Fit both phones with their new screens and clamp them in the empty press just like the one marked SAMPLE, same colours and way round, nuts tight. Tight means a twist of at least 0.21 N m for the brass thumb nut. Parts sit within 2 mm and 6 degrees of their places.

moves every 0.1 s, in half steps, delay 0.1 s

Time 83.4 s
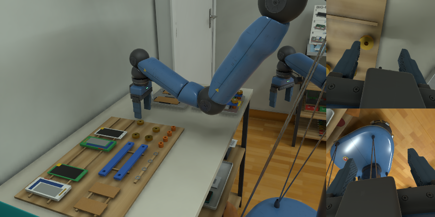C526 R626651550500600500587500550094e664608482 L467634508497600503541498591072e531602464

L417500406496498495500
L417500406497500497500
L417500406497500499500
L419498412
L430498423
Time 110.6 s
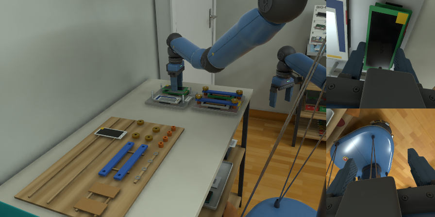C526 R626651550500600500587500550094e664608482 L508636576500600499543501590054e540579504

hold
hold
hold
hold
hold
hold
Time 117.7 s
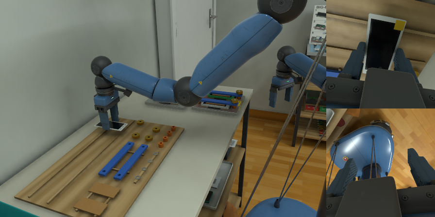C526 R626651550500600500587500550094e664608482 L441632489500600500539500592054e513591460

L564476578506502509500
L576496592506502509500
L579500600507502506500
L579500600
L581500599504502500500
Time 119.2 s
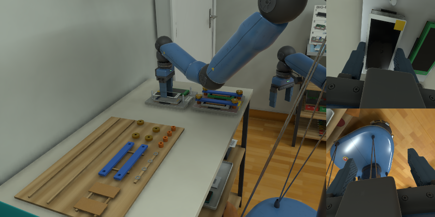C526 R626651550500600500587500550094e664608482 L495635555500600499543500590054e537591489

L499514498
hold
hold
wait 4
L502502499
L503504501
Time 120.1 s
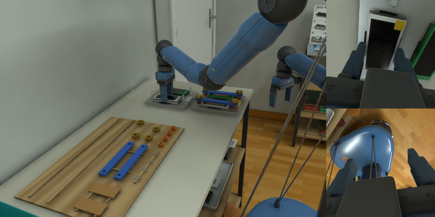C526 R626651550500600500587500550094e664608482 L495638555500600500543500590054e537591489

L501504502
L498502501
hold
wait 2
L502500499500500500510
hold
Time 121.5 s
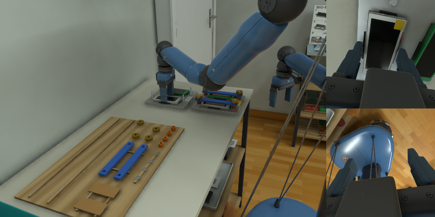C526 R626651550500600500587500550094e664608482 L495639556500600500543500590064e537591489

L498468494
L494472479
L486484456
L475494422503500501500
L465498393503500503500
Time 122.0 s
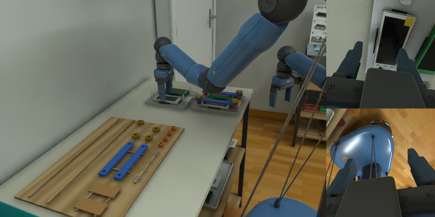C526 R626651550500600500587500550094e664608482 L492633549500600501543500590064e537593486

L462502373507498508500
L459500366510498513500
L460500363508500514500
L461500365504498511500
L458502364501498508500
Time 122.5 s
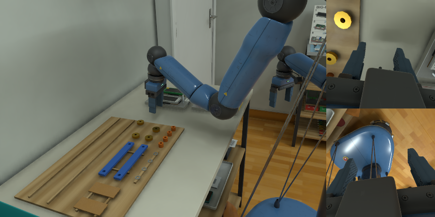C526 R626651550500600500587500550094e664608482 L482633513491599509543496590053e542607463

L456502365499498507500
L456500365497498508500
L456500365494498507500
L458502364493498505500
L457502362492498501500
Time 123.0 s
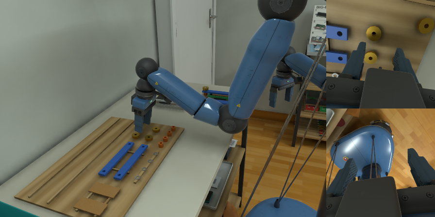C526 R626651550500600500587500550094e664608482 L470634476484598507541500591053e546611448

L456502365491498499500
L456502365491498499500
L455504363492500497500
L455502363493500494500
L457502362494498491500
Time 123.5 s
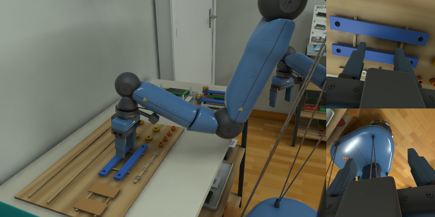C526 R626651550500600500587500550094e664608482 L458634439486599501541504591053e540610439

L458502368496498489500
L462502386497498488500
L469502407498498490500
L480500439500500494500
L490498470499500496500
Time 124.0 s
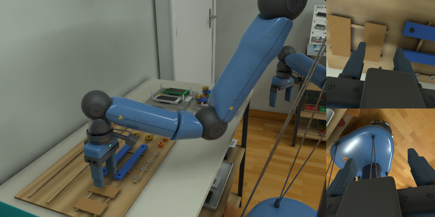C526 R626651550500600500587500550094e664608482 L448635409496600500539502592053e526603427

hold
L499498498
hold
hold
L500506500
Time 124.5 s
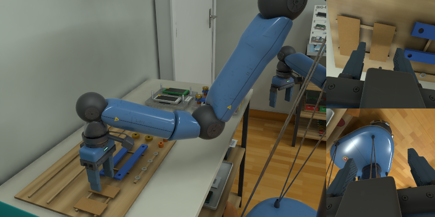C526 R626651550500600500587500550094e664608482 L448635407497600499539502592053e523601426

L500512500501500497500
L500524500502500495500
L498532501502500495500
L498526501
L500516500
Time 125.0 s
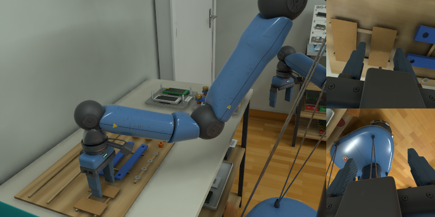C526 R626651550500600500587500550094e664608482 L448641407500600500540500592053e523601425

hold
hold
L500498500500500500482
hold
L500500500
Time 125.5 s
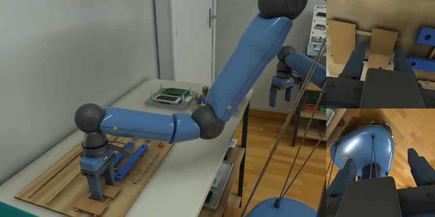C526 R626651550500600500587500550094e664608482 L448642407500600500540500592053e523601425

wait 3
L500500500500500500495
hold
hold
L500482500
L501462504499500503500
L503456514497500510500
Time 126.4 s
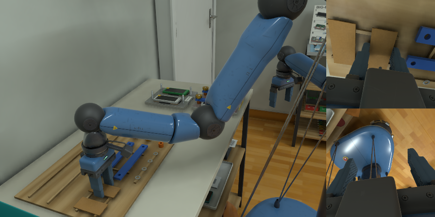C526 R626651550500600500587500550094e664608482 L448641407500600500540500592039e523601425

L510462530496500517500
L523476562498500516500
L531492593501502513500
L538500616502502510500
L542500632504502509500
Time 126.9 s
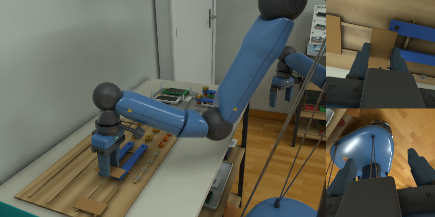C526 R626651550500600500587500550094e664608482 L452633420488599498540506592039e532606432

L544500635507502506500
L546500635508502503500
L546500635508500503500
L544502635509500501500
L544502635508502499500
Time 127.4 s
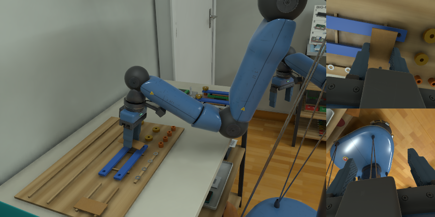C526 R626651550500600500587500550094e664608482 L465633457481598503540505591039e545611442

L544500635507502497500
L544500635509502494500
L542500636506502493500
L543500638503502492500
L545500637503502490500
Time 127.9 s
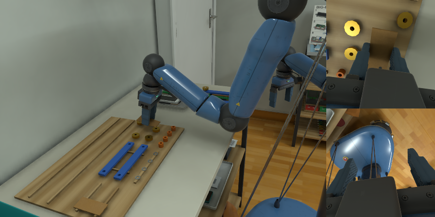C526 R626651550500600500587500550094e664608482 L477633493484598509541499591039e547611451

L545498637500502489500
L543498638497502488500
L543500638493502488500
L543500638490500487500
L543498638491500489500
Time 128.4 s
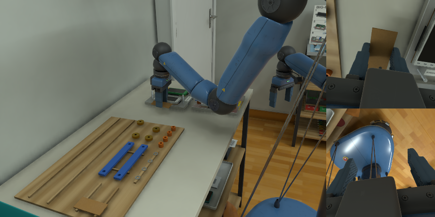C526 R626651550500600500587500550094e664608482 L490633531494600506543497590039e541604471

L544498635493502492500
L543498634
L541498628
L533506603
L524514575
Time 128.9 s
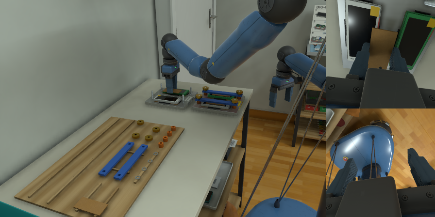C526 R626651550500600500587500550094e664608482 L502633567500600499543501590039e539585497

L511518543
L503518518
L500512504
hold
hold
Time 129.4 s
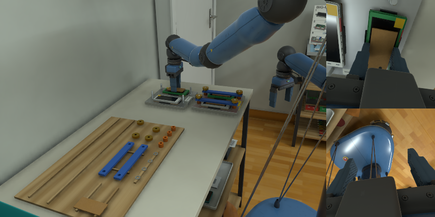C526 R626651550500600500587500550094e664608482 L506638578500600500543500590039e539576505

hold
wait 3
L500502500
L498506501
hold
L500502500
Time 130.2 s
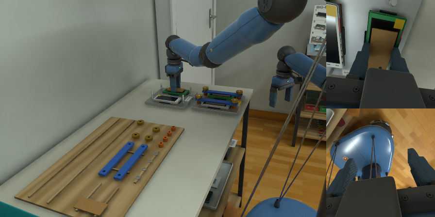C526 R626651550500600500587500550094e664608482 L506638578500600500543500590039e539575506

hold
hold
hold
L500500500500500500510
hold
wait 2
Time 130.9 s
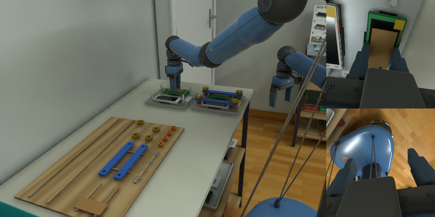C526 R626651550500600500587500550094e664608482 L505639578500600500543500590039e539575506

hold
hold
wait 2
L499482498500500500504
L498466494
L494470479
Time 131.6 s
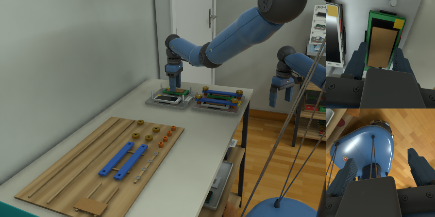C526 R626651550500600500587500550094e664608482 L505636578500600500543500590049e539575505

L486484456
L476494424
L464498396
L458502379
L456502371500498500500
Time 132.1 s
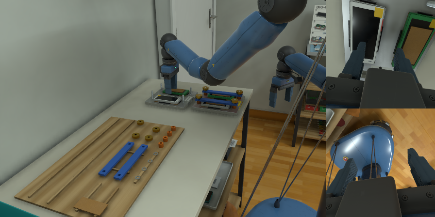C526 R626651550500600500587500550094e664608482 L499633559500600501543500590053e539588493

L458502368507498506500
L456500369512500513500
L456500369510500513500
L456502369507498512500
L456502369504498511500
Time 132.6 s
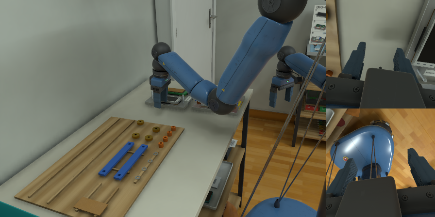C526 R626651550500600500587500550094e664608482 L487633523492599509543496590053e542605468

L456502369501500508500
L456502369497500508500
L455502367495498509500
L453500368494498507500
L453502368493498505500
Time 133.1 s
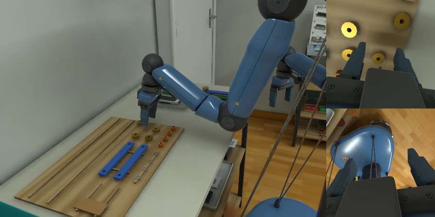C526 R626651550500600500587500550094e664608482 L474633488484598509542498591053e547611450

L456504369492498501500
L454504370492498501500
L453502368491498499500
L452504366492498497500
L453504368493498494500
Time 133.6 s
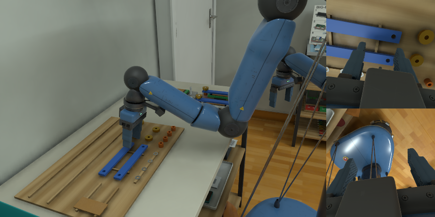C526 R626651550500600500587500550094e664608482 L462634452484599503541504591053e544611442

L453504368493498494500
L455502367494500491500
L455502367497500488500
L453502368500498483500
L455504372500498483500
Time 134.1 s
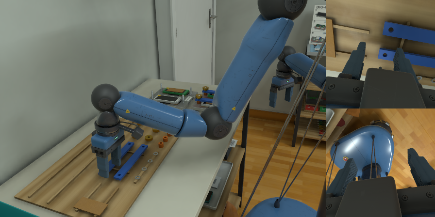C526 R626651550500600500587500550094e664608482 L450635416493600500540503592053e530605431

L461502386500500489500
L470500411
L481500443
L491500471
L494498490
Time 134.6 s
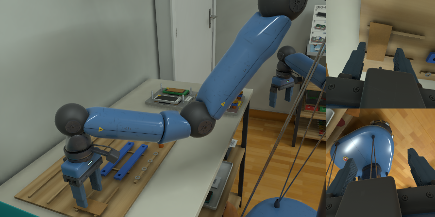C526 R626651550500600500587500550094e664608482 L442635393500600501540499592053e516594418

hold
hold
hold
L502506499
L502512499
L502524499
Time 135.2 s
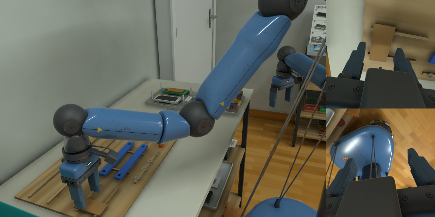C526 R626651550500600500587500550094e664608482 L441636392500600500540500592053e515594418

L500532500
L500526500
L500516500
hold
hold
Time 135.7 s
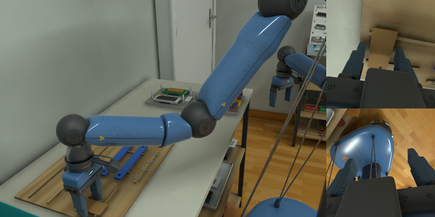C526 R626651550500600500587500550094e664608482 L441642392500600500540500592053e516595418

L500500500500498500482
hold
hold
hold
hold
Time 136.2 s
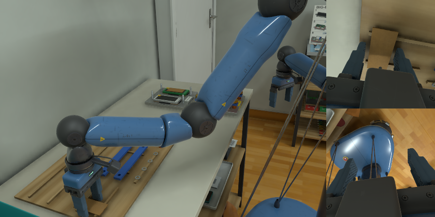C526 R626651550500600500587500550094e664608482 L441643392500600500539500592048e516595418

hold
hold
L500498500500500500495
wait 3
L501482502
L502462506
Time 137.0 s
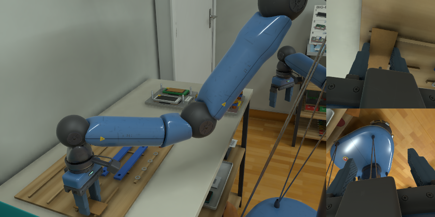C526 R626651550500600500587500550094e664608482 L441642392500600500539500592039e516595418

L506456521
L513464542500502500500
L523478573498502505500
L532494599496500512500
L539500618498500516500
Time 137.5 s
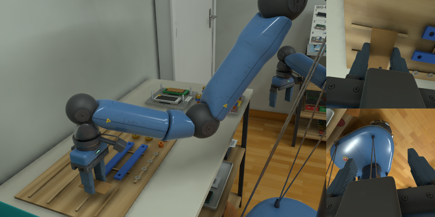C526 R626651550500600500587500550094e664608482 L445633404496600499540503592039e519598423

L542500625502502514500
L542500625503502512500
L540500626504502509500
L540502626507500506500
L540502626508500503500
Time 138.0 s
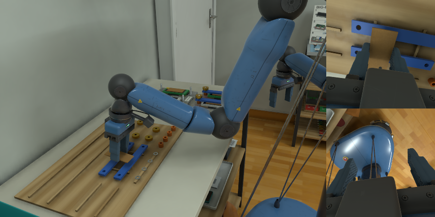C526 R626651550500600500587500550094e664608482 L457633438484599500540507591039e537609437

L538500627507502501500
L538500627506502500500
L541500628508502499500
L541500628508502499500
L538502627507502497500
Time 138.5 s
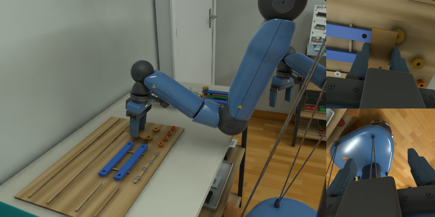C526 R626651550500600500587500550094e664608482 L468633473483598505541502591039e545611445

L539502629506502493500
L539500629503502492500
L539500629503502492500
L539500629501502491500
L539500629498500490500
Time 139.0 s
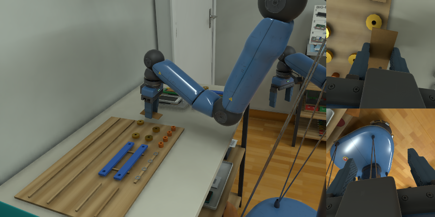C526 R626651550500600500587500550094e664608482 L479633507489599508543497590039e544609456

L539498629496500489500
L539498629493502488500
L540498626491502489500
L537500619492500490500
L530508596496500495500
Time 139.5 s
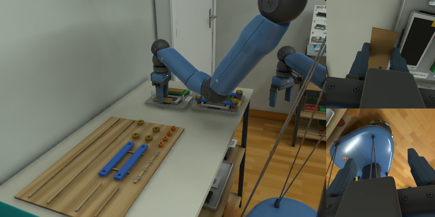C526 R626651550500600500587500550094e664608482 L491633542499600501543500590039e538599478

L522516571
L512520540
L503518518
hold
hold
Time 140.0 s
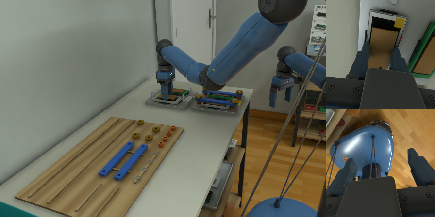C526 R626651550500600500587500550094e664608482 L495638555500600500543500590039e537591489

L500500500
hold
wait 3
L500502500
L500506500
hold
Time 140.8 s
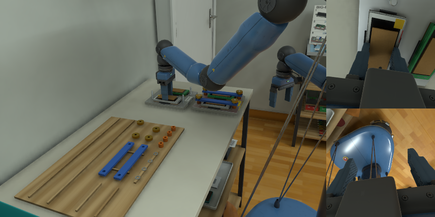C526 R626651550500600500587500550094e664608482 L495638555500600500543500590039e537591489

hold
L500500500
hold
hold
hold
L500500500500500500510
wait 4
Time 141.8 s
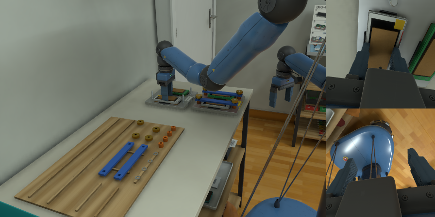C526 R626651550500600500587500550094e664608482 L495639555500600500543500590046e537592489

hold
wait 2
R500496500 L500494500
R500484500e500484500 L500484500e500484500
R500468500e500466500 L500468500e500466500
R500454500e500458500 L501454497e500456500
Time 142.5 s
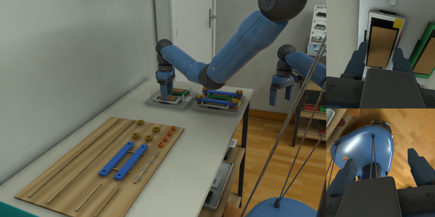C526 R626648550500600500587500550094e664607482 L495636556500600500543500590049e537590489

R502446499e498458501 L501446497e498456501
R500450500e498458501 L502450499e498456501
R500456500e500458500 L500456500e498456501
R500460500e500458500 L500460500e500458500
R500458500e500458500 L500458500e498458501
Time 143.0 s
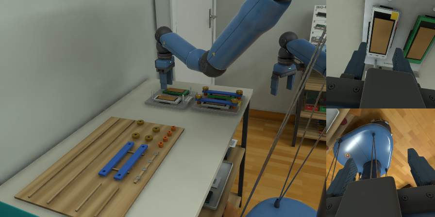C526 R626635550500600500587500550094e664595482 L495623555500600500543500590049e537578489

R499462498e502458499 L500462500e500458500
R501476497e503460497 L500474500e500464500
R502492499
hold
hold
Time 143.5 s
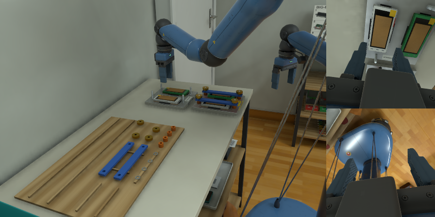C526 R626629550500600500587500550094e664585482 L495616555500600500543500590049e537569489

hold
hold
L500498494500500500482
L499498481
L495500455
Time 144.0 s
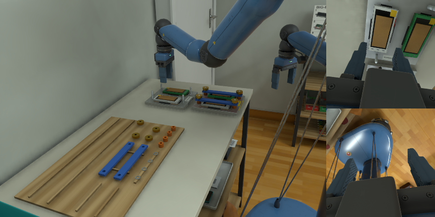C526 R626629550500600500587500550094e664585482 L495616554500600500543500590049e537569488

L489500429
L484500401
L483500384500498500500
L482500376504498505500
L482500376508500510500
